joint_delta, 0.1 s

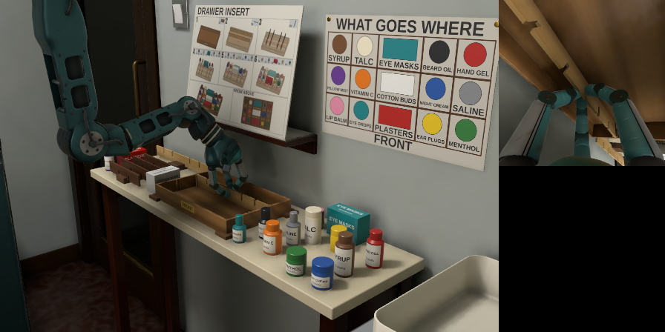R joints -14 -3 105 -32 -68 -110, 462 51 857, 27 16 -95, -68 73 -7, 2, tips 0 -8 151, 12 7 152, -6 4 152. Torso joints 758. Base. Camera -54 -1131 1335, 41 86 -31, 90 -44 -1

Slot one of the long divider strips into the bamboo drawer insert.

R500497498498505504498t500504498i490494495m506496496 B500500500
